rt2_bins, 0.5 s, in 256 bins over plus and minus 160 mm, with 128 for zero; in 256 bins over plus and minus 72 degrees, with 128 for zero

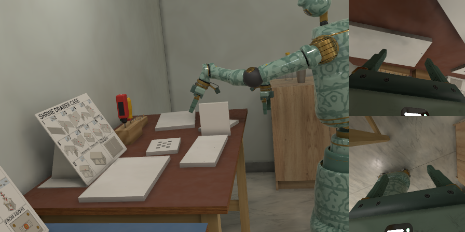R 460 -281 756, -1 0 -100, 0 -100 0, 100. L 733 221 887, 46 16 -87, -31 95 1, 100. Base. Camera -67 2151 1297, 42 -89 -21, -91 -40 -11

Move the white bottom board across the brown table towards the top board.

0 128 128 128 128 128 128 23 128 128 128 128 128 128 24 168 100 129
